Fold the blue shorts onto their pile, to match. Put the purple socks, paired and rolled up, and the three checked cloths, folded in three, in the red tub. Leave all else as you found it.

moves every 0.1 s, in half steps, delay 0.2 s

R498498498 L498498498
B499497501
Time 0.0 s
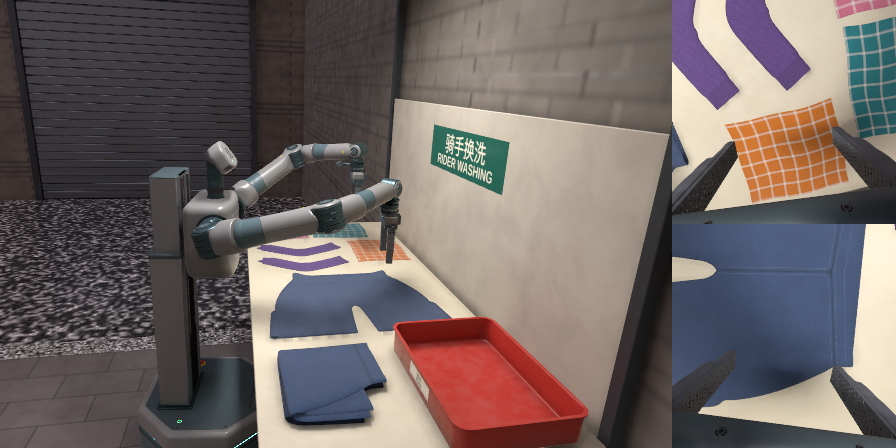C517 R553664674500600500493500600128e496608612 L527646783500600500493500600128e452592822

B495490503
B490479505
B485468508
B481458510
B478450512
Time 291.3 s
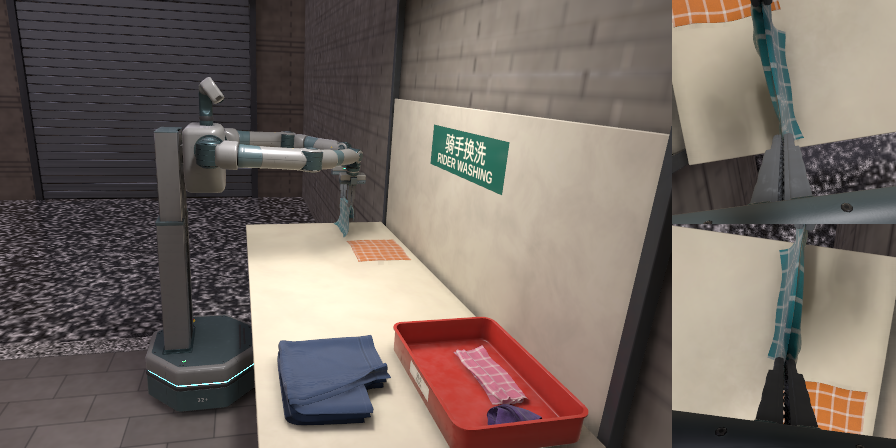C517 R524652835498599512598500518003e474583758 L515652881502599487402500482002e432583917

R509408448500498500500 L505406448
R511412436 L507412438500498502500
R513420430500498502500 L509418430
R513428426 L511428428500498500500
R513438424 L511438424
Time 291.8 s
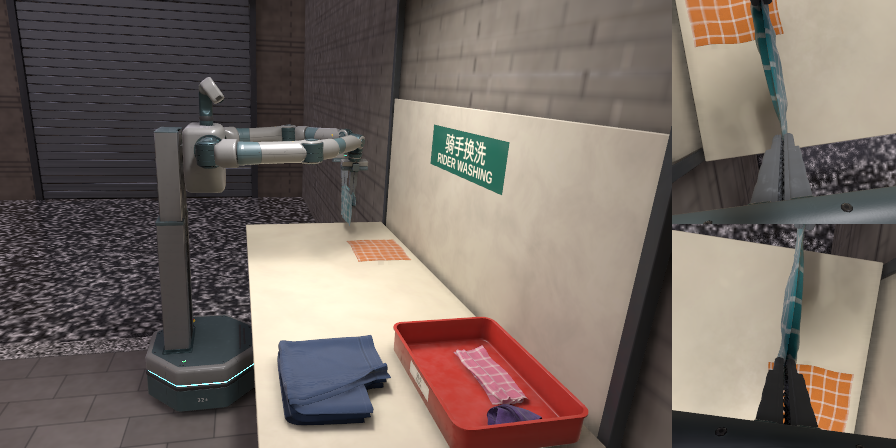C517 R525636827498599512598500519003e475573750 L516636873502599488402500481002e436573911

R513446422 L513446424
R513454416 L513454418
R513460412 L513460414
R515466414 L513466414
R513474420 L513474422
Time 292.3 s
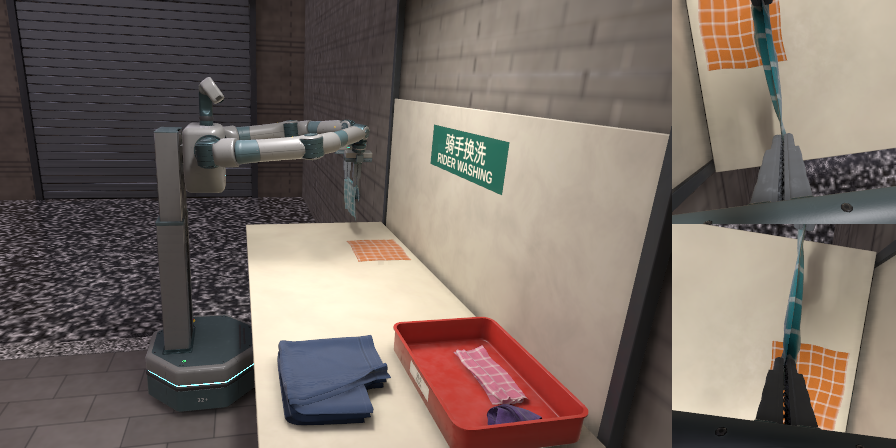C517 R529625812497599512598500520003e475568738 L519625858502599488402499480002e441567900

R509482436 L509482438
R506488452 L506488454
R502494472 L502492474
R500496486 L500496488
hold
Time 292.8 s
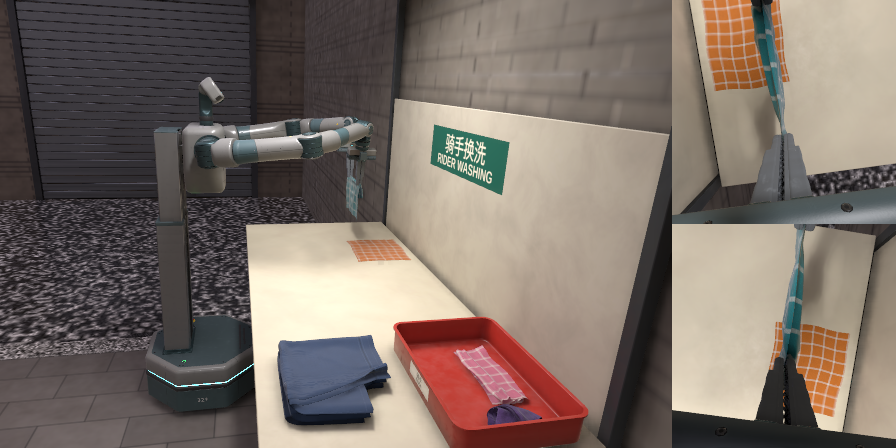C517 R532621798497599512598501519003e474567729 L522621844502599488402500480002e444565890

hold
hold
hold
hold
hold
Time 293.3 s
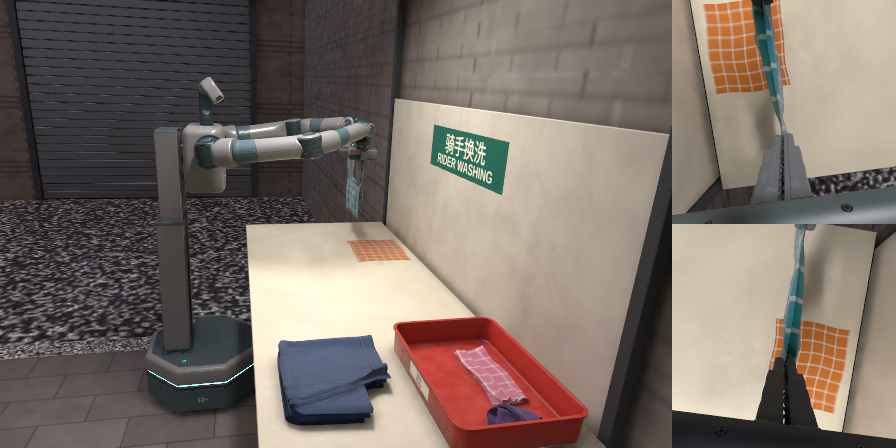C517 R532621797497599512598501519003e474567729 L522621843502599488402500480002e445565889

hold
B500499500
B500496500
B500492500
L496498498 B500487500
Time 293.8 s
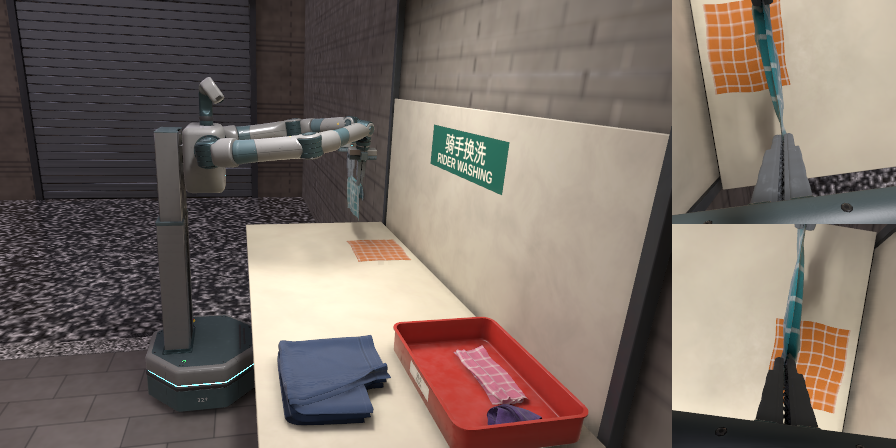C517 R532620797497599512598501519003e474567728 L522621843502599488402500480002e445565889

B500483500
B500478500
B500474500
B500470500
B500467500
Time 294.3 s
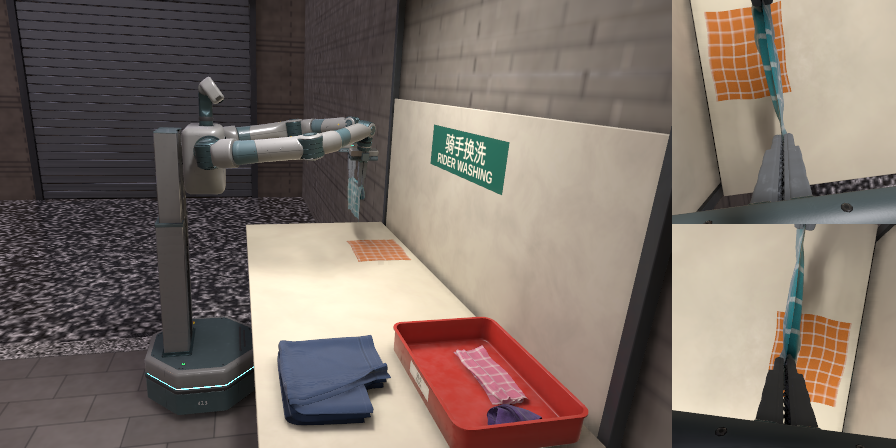C517 R534620787497599512598501519003e476567719 L524621834502599488402500480002e447565879

B500463500
B499459500
B499455500
B500451500
B500448500
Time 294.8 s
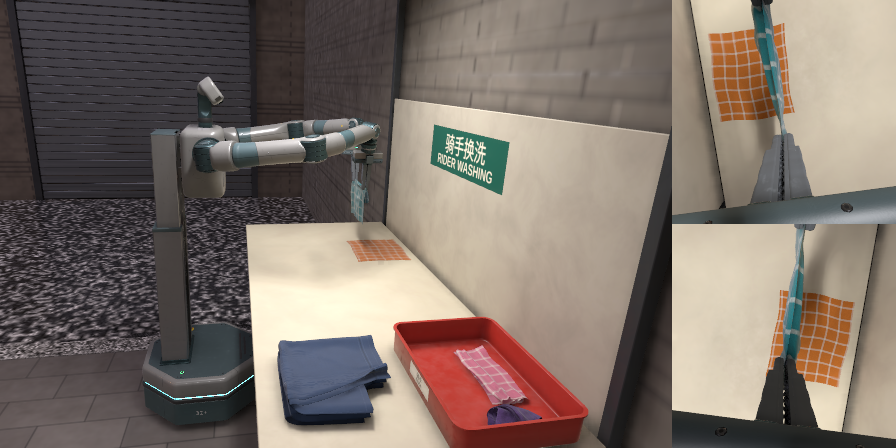C517 R538621768497599512598501519003e480567699 L528621814502599488402500480002e451565859

B500445500
B500442500
B500439500
B499437500
B499434500
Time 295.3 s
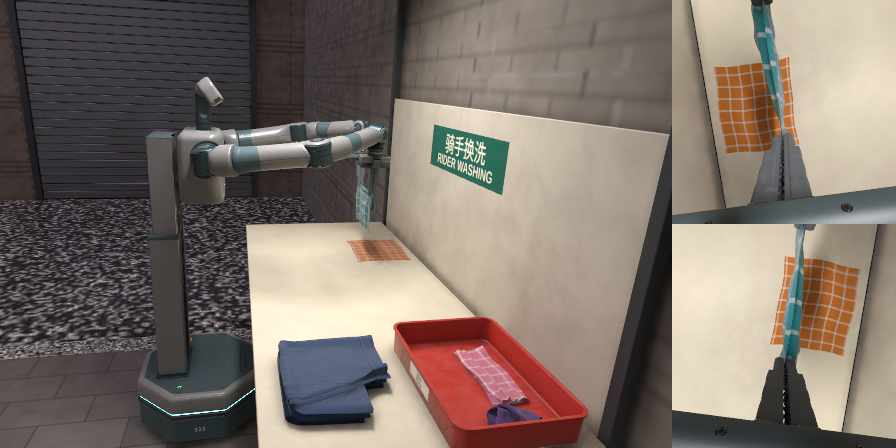C517 R543621742497599512598501519003e486567670 L534621788502599488402500480002e457565830

B500432500
B500430500
B500428500
B499426500
B499425500
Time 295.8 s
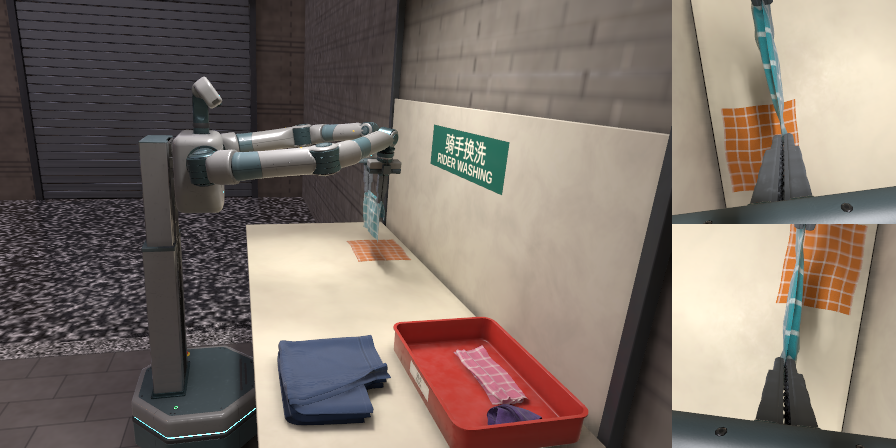C517 R551621703497599512598501519003e493567634 L542621749502599488402500480002e464565795

B499425500
B500424500
B500423500
B500422500
B500422500
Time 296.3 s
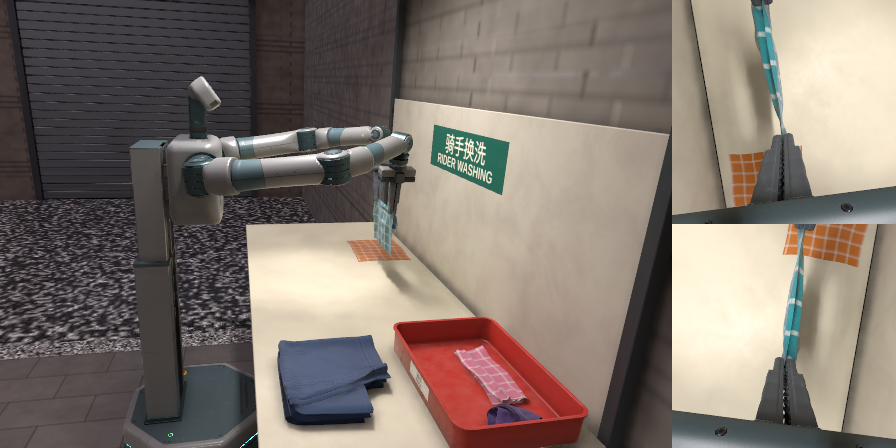C517 R559620663497599512598501520003e501567595 L550621709502599488402500480002e472565755

B500422500
B499422500
B499423500
B499424500
B500425500
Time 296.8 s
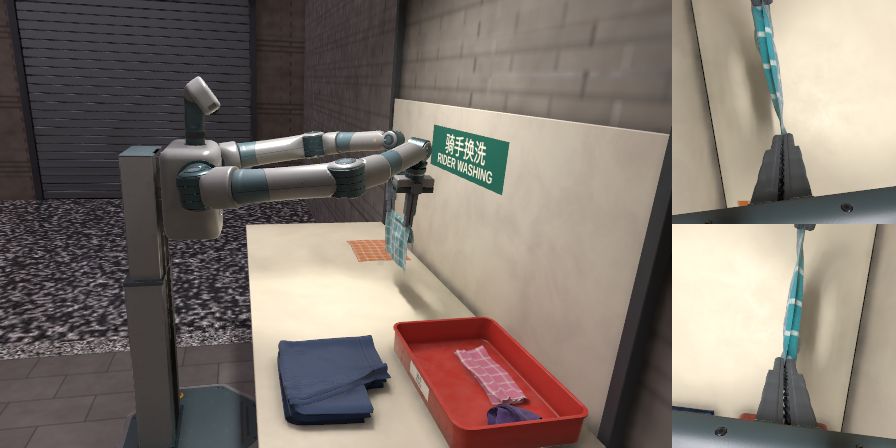C517 R567621623497599512598501520003e509567554 L558621669502599488402500480002e480565715

B500426500
B500427500
B499429500
B500432500
B500434500
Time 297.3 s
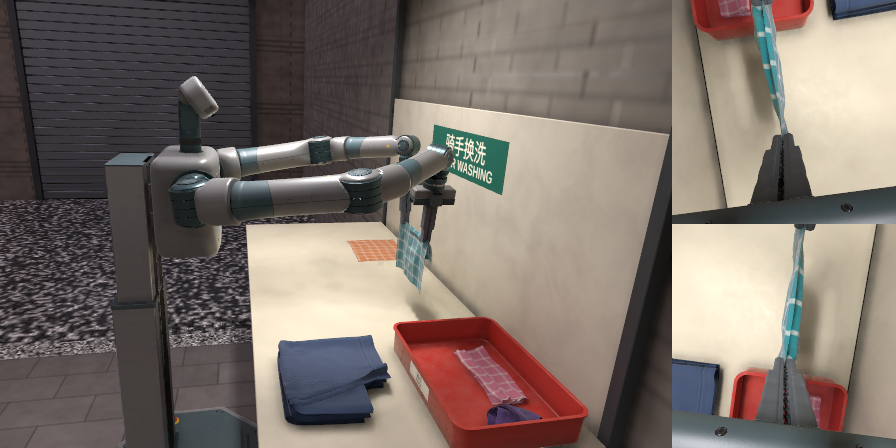C517 R575621588497599512598501520003e517567516 L565621634502599488402500480002e488565676

B500436500
B499438500
B500441500
B500444500
B500448500
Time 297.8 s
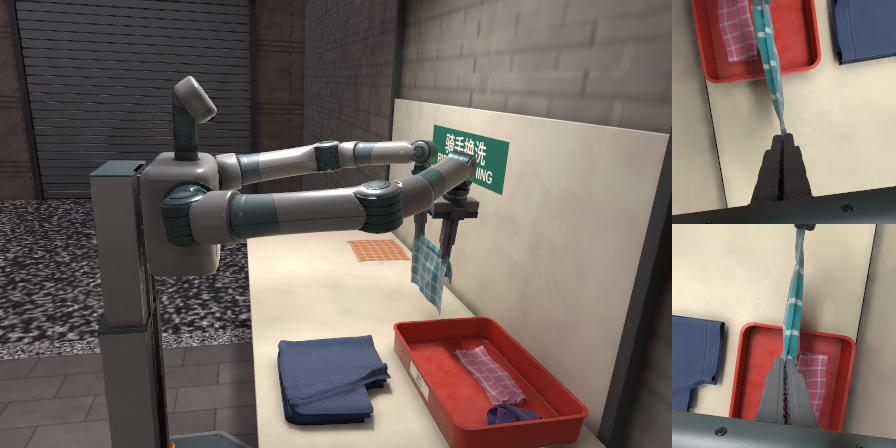C517 R582621551497599512598501520003e524567483 L573621597502599488402500480002e495565644

B499451500
B499454500
B500458500
B500462500
B500466500
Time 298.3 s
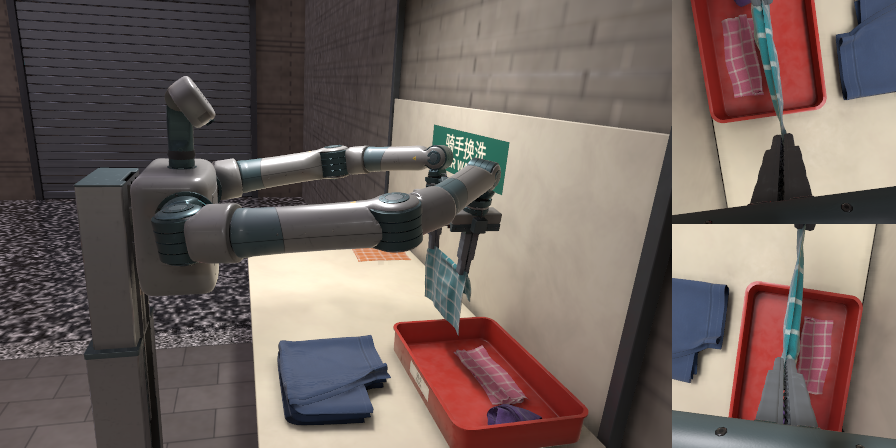C517 R587621528497599512598501520003e529567458 L577621575502599488402500480002e500565619

B500469500
B500473500
B500477500
B500482500
B500486500
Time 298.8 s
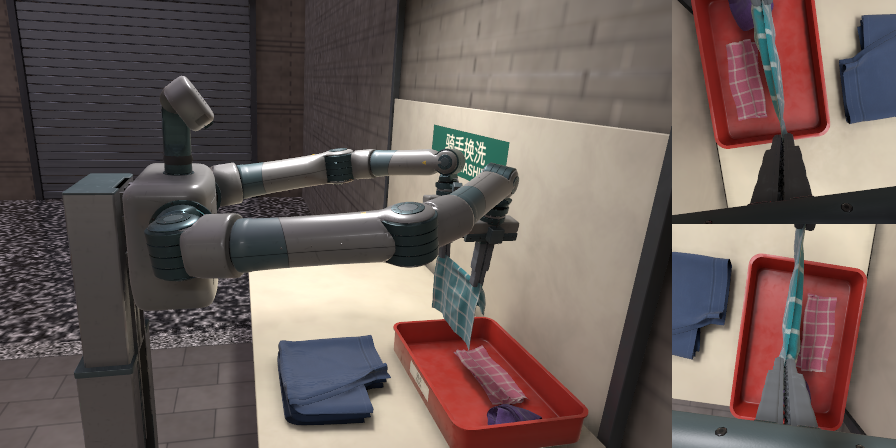C517 R590621511497599512598501520003e532567443 L581621557502599488402500480002e503565603

B500490500
hold
hold
hold
hold
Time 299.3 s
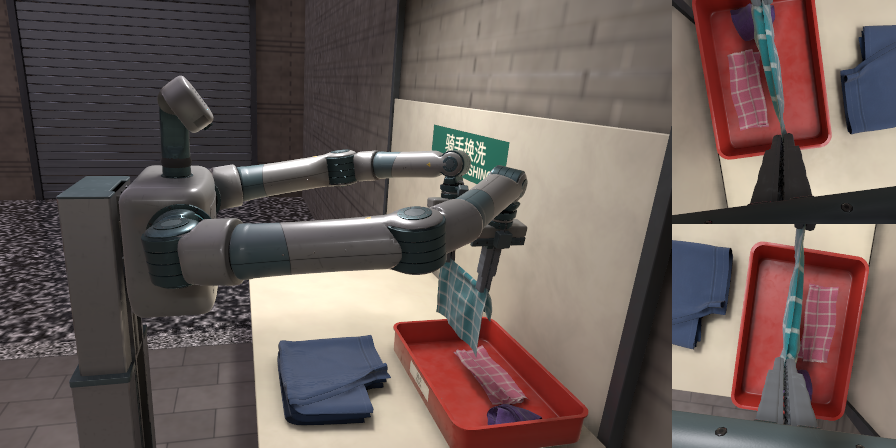C517 R591621506497599512598501520003e533567438 L582621553502599488402500480002e504565599

hold
hold
hold
R496498500
hold
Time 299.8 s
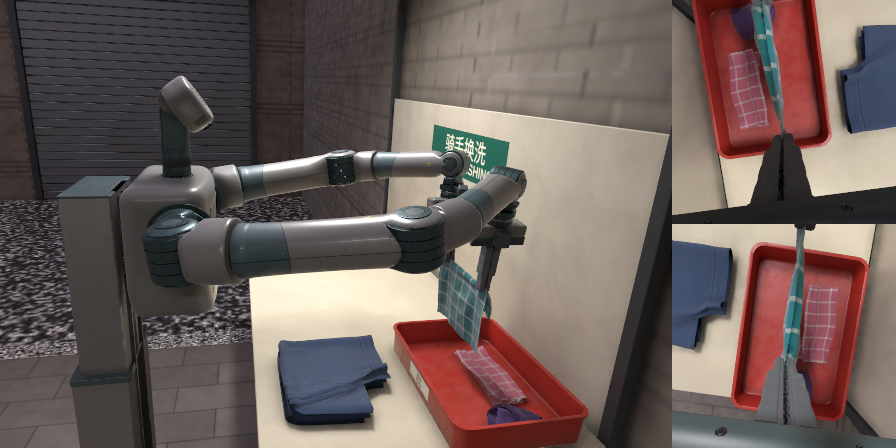C517 R591621507497599512598501520003e533567439 L582621553502599488402500480002e504565599

hold
hold
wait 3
R488506494500500496500 L486506496500500496500
R476516488502500492500 L476516490502500492500
R464534480502500486500 L462534482504500486500
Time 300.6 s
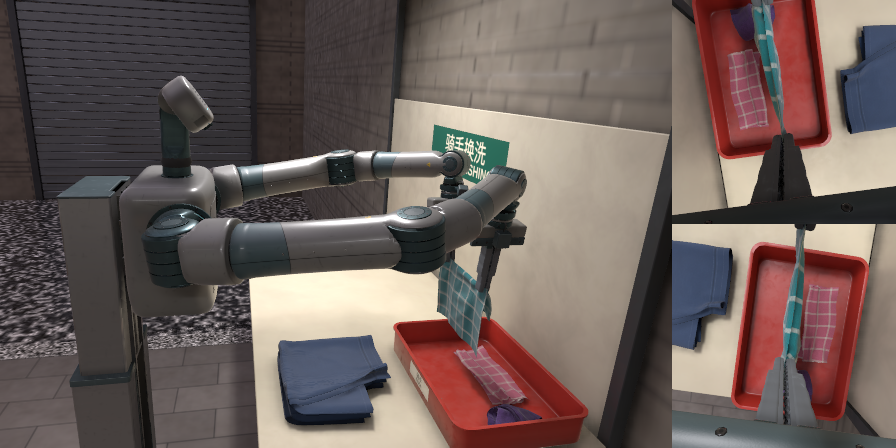C517 R591621507497599512598500520003e533567438 L582621553502599488402500480002e504565599

R454546476504500482500 L452546476504498482500
R450558474506498478500 L446558475504498478500
R450564476506498478500 L448564477504498478500
R456570480506498478500 L456570480504500478500
R464574486504500480500 L464572486504500480500
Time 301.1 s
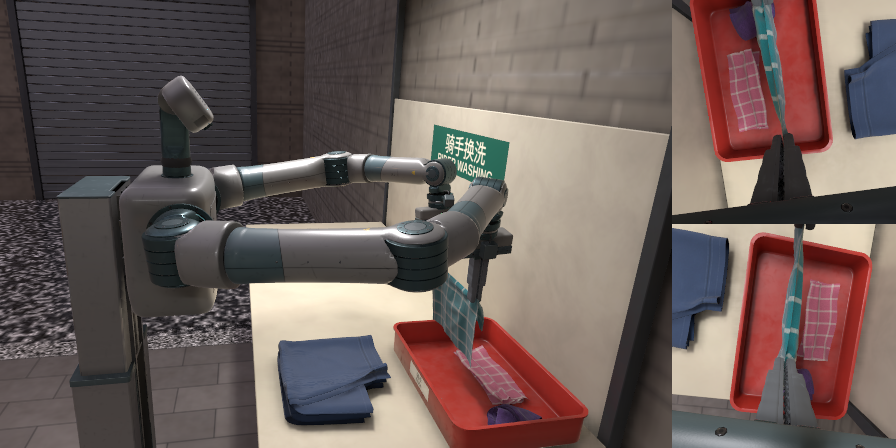C517 R584628503508599514597489520003e531572421 L575629549513599491403511480002e500569611

R472578490504500484500 L470578490504500484500
R476580494502500488500 L476580494502500488500
R480576496502500490500 L480576496502500490500
R484568498 L486570498
R490554500502500494500 L490554500500500494500
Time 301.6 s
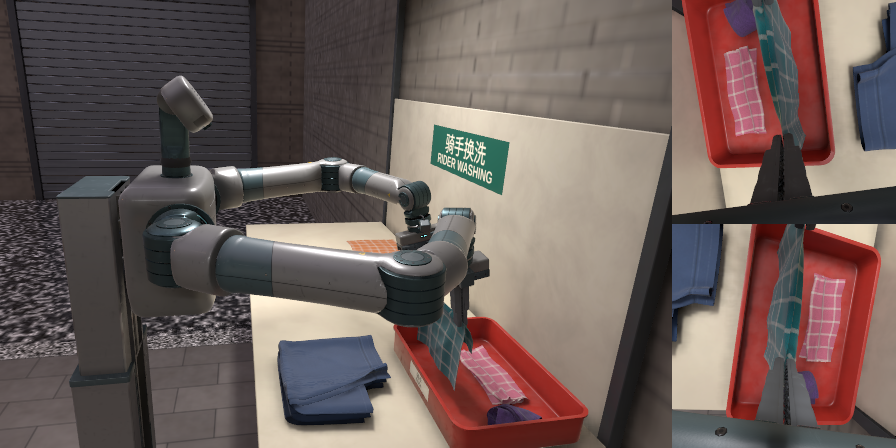C517 R578644501519597517595477520003e528581412 L569644547525597493405523480002e497577617

R494538500 L492540500
R496524500 L494522502
hold
hold
L498500500
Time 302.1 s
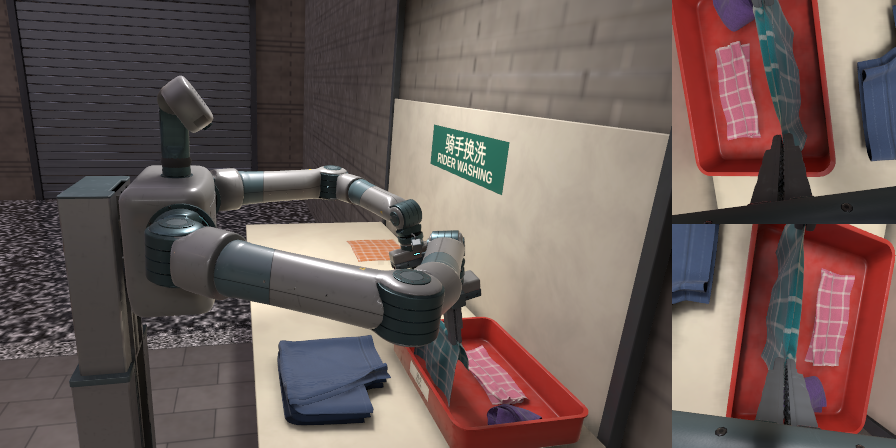C517 R577653501522596518595474519003e528585411 L567653547528596493405526480002e497582619

hold
hold
R504500502 L504500502
R510502504 L510504506
R520508506 L520508508502500500500
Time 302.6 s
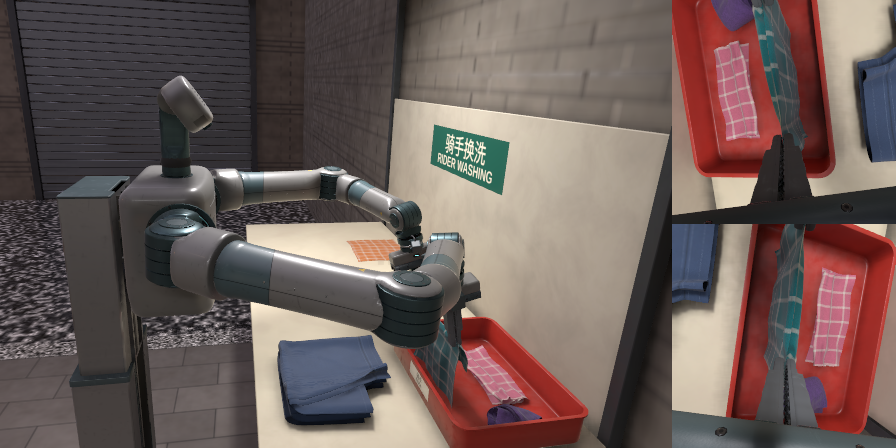C517 R577654501522596518595474519003e528585411 L567654547528596493405526480002e497582619

R528512508498498498500 L528512510
R532516508 L532516510
R534518508 L534518510
R534518508 L534520510
R534520508 L534520510
